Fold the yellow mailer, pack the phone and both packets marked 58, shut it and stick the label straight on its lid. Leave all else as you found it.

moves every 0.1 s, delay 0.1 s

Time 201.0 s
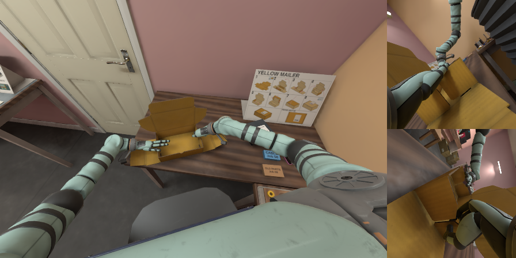C555 R508658347482590541402489481000t514531590i516543589m505538551e593602294 L454664326555584496418553478025t547412562i523378580m503371585e411609260 E486552

L500514502496502500500t499501502
L500512500t498501503
L499509499
L499508498500500502500t495501507
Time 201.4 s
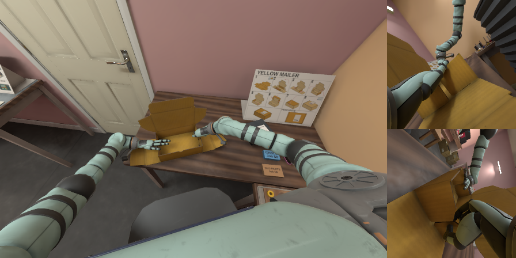C555 R507659348482590541402489481000t514531590i516543589m505539551e593602294 L454666327556583492418553478025t552412556i523378580m503371585e415607267 E486552

Lt493501508
Lt492502509
Rt503510496i502490491 Lt491502510
R500502499t501503499i501496497 Lt491503511
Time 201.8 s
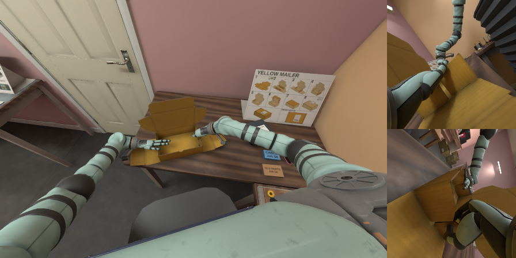C555 R508659348482590541402489481000t514531590i516543589m505539551e593602294 L454666327555583491418552478024t550411556i523378580m503371585e415607267 E486552

R500500499t500499500i500501500 Lt491503511
Rt500498500 Lt491503511
R500499500t500499500 Lt491503511
R500493499 Lt491504511
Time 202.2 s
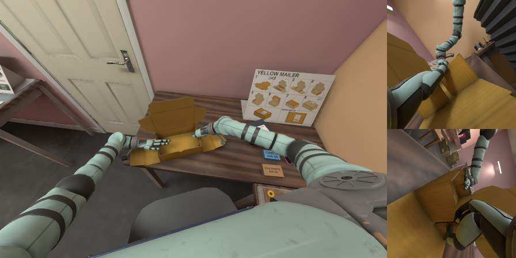C555 R508658347482590541402489481000t513530591i516544589m505538552e593602294 L454666327555583491418553478025t550412558i523378580m503371585e415607267 E486552

R500484498t500496500i499505500 Lt489503512
R503467494t500491500i498511501m500499504 Lt488503512
R509453490498501500500t500486500i498517502m500499505 Lt489503511
R517460489491509499500t499483501i497520502m500500506 Lt488503511
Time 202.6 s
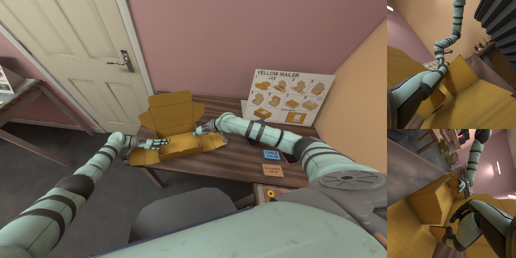C555 R510645344483590540402489482011t513523591i515554590m505537555e600596295 L454665327556583491418553478025t548412561i523378580m503371585e414607267 E486552

R525474492484518499500t499483505i498520506m500500505
R530486495481522500500t500484510i499520512m500500505 Lt490505511
R533493496480522500500t500484512i499519512m500499504
R535497496479522499500t500482508i500515507 Lt491505511
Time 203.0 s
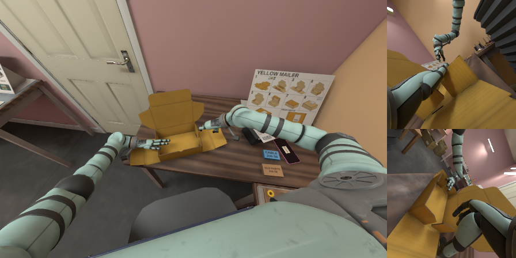C555 R523638340492598519402489515043t513503600i512580602m505537561e610587292 L454665327556583492418553478025t546412562i523378580m503371585e414607267 E486552

R533498496481521499500t501488504 L500512499
R520499498488513499500t500494500i501504500 Lt492505510
Rt500497499 L499512498m501501500
hold
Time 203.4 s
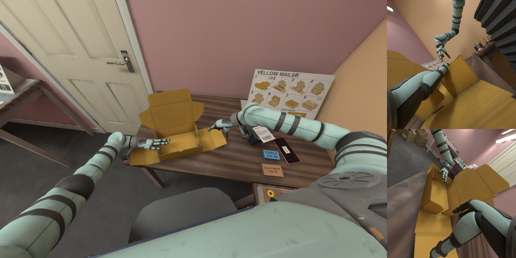C555 R533637338495600502407495536059t513491604i513589604m505536562e614581289 L454665327556583492418553478026t547413562i523378580m504371585e414607267 E486552

R498499502500500500500
Lt490504510m500501501
Lt490504510
R498500501m500500504 Lm499501501
Ri502500500m499503517 Lm499501501
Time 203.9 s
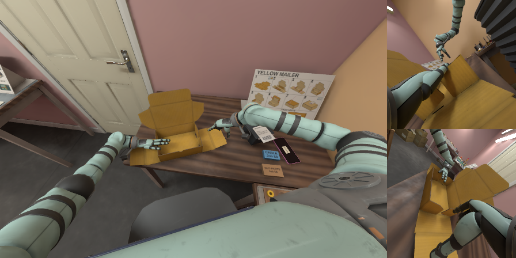C555 R533637338495600502407495536061t513489603i513589604m505536562e614581289 L454665327555583492418553478025t547413562i523378580m505372586e414607267 E486552

Ri504500500m498520535 Lt489504510m499501501
Ri504500500m498546538
Rm499546527 Lm499500501
Rm500537510 Lt489503510
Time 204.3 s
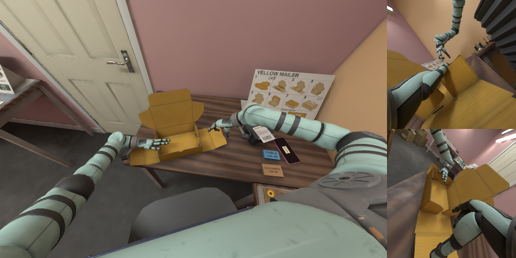C555 R533637338495600502407495536074t513489603i517589604m503562602e614581289 L454665327555583492418553478025t547413562i523378580m504373586e414607267 E486552

Rm500518500 Lt489503510
Rm500508499 Lt488503510m500499500
Lt488503510m500499499
Rm500501500 Lt489503509
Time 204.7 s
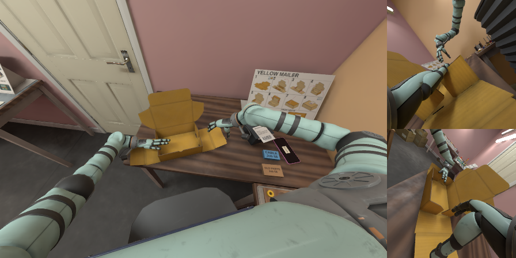C555 R533637338495600502407495536081t513489603i517589604m503589605e614581289 L454665327556583492418553478025t546413563i523378580m503371586e414607267 E486552

Lt489503509
Lt491503508
R505501501498504502500t500510501i500491501m500494500 L499505499499500501500t497504505
R521504499492514507500t500516501i500485501m500489500 L500500497498500500500t505499497
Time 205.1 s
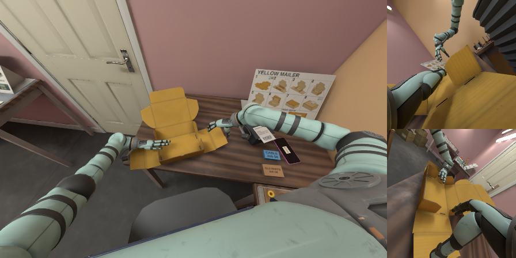C555 R533637337495600501407495536081t513489603i517589604m503589605e616581287 L454668326555583491417552478028t535415571i523378580m503371585e416607266 E486552

R534507497487523510500t500510501i500486501m500487500 L501498495497500500500t507498494
R539509497486526511500t500507500i500494500m500489500 L501498495496500499500t509498494
R537511498486527512500t500504500i500497500m500495500 L500498497496499499500t506499496
R534514500486527512500t500505500i500497500m500500501 L500499498496499499500t505500498
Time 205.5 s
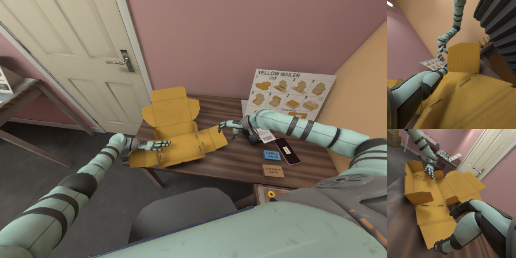C555 R547641337477597487426491566061t513502604i517575605m503576605e623577277 L454668325556582487418552475027t542414567i523378580m503371585e417607267 E486552

R527520500486526512500t500502500i500499500m500499500 L499500498496500499500t503500498
R516529498486525512500 L499499498496500499500t502499497
R506535496488521509500 L500498497496500499500t502499497
R501537497494511504500m500499500
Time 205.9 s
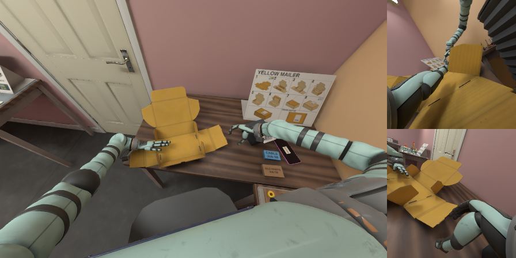C555 R556652336454587480458498591056t513505604i517573605m503574605e623583270 L454668324557580482419551472026t546413564i523378580m503371585e419605269 E486552

R498530498499503501500 L500499498
R498515498
hold
R499499499
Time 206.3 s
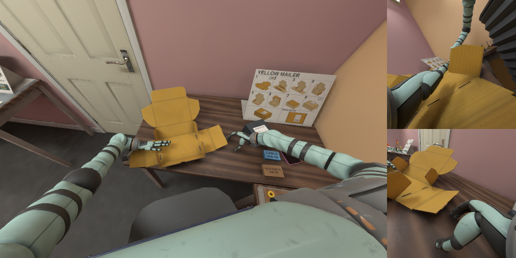C555 R556662336450585481464500593056t513505604i517573605m503574605e620590268 L455668324557580481419551471026t547413562i523378580m503371585e419605270 E486552

hold
hold
hold
L499498498
hold
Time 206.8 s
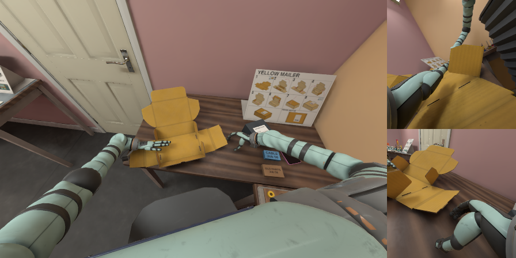C555 R556662336451585481463500593056t513505604i517573605m503574605e620590269 L455668324557580481419551471026t547413562i523378580m503371585e419605270 E486552

hold
R501484499 L499483499e488508485
R502470499 L498467500501500501500
R500464498501498498500 L497460500504500505500
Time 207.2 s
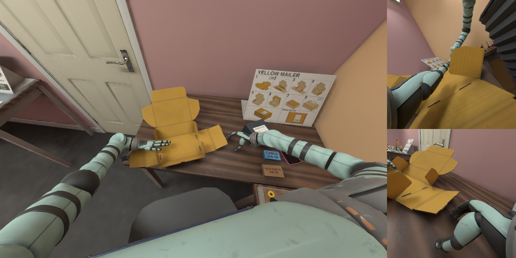C555 R556658336451585481464500593056t513505604i517573605m503574605e622585269 L454664324557580481419551471026t547413562i523378580m503371585e413608263 E486552

R498464498501495496500 L498460501506500509500
R497465498502492494500 L499461503508500511500
R496467497503491494500 L500464504509500511500
R497479498502494496500 L500477502506500507500
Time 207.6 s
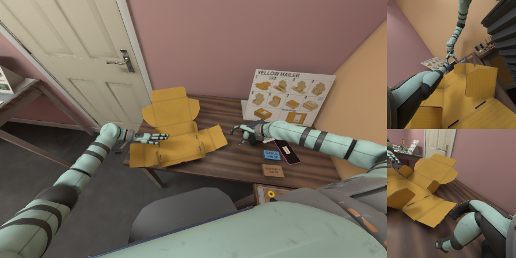C555 R556643336459589479456500590056t513505604i517573605m503574605e626571273 L453647326544589490412541476026t547413562i523378580m503371585e402606257 E486552

hold
R499498499 L500498499
hold
Li500502502
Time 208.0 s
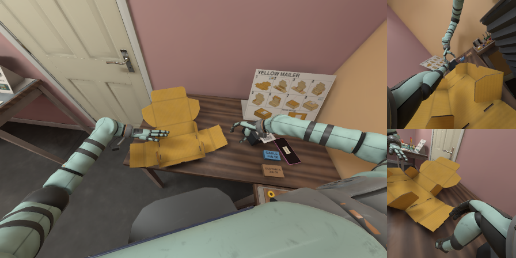C555 R556640335462590479453500588056t513505604i517573605m503574605e626570273 L453644327540591493410538477026t547413562i523378580m503371585e401605256 E486552

Lt508506504i499505506m500502502
Lt519527517i497514513m500509508
Lt512553532i496520517m500521515
Lt485574539i496527518m500532517
Lt452577528m500530512
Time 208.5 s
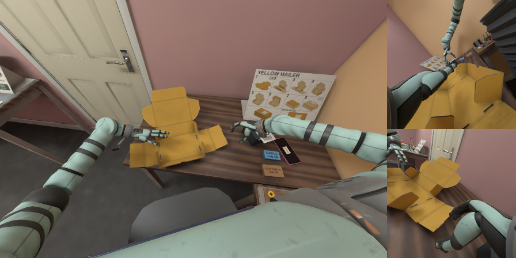C555 R556640335462590479453500588056t513505604i517573605m503574605e626570273 L453644327540591493410538477042t564444583i520393595m503384596e401605256 E486552

Li499514507m500520506
hold
Lt487512497
R498498498501499500500t500504500i500496500m500497500 Lt494499499i500507501m500504500
